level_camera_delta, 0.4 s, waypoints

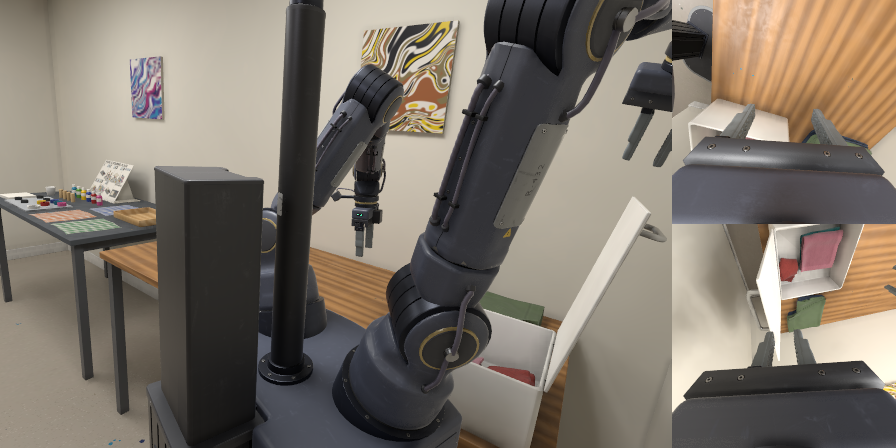R 467 -14 562, 11 89 44, -81 -17 57, 28. L 105 298 1006, 6 100 -1, 36 -2 93, 82. Base. Camera 550, 2 23 97, 100 -8 0

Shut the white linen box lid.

R515503493500500501500 L427501549499496499496 B500500500
